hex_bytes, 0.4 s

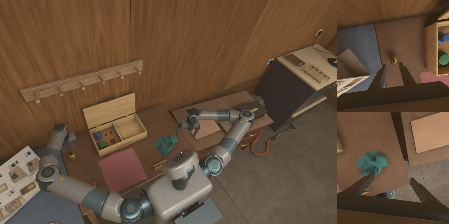R 340 1376 899, 0 100 0, 100 0 8, 128. L -490 1415 716, 0 100 0, 85 0 52, 44. Base. Camera 1537, 11 77 62, 99 -14 0

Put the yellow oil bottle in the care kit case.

80080080080080080000080E805864800800800A7A800800800
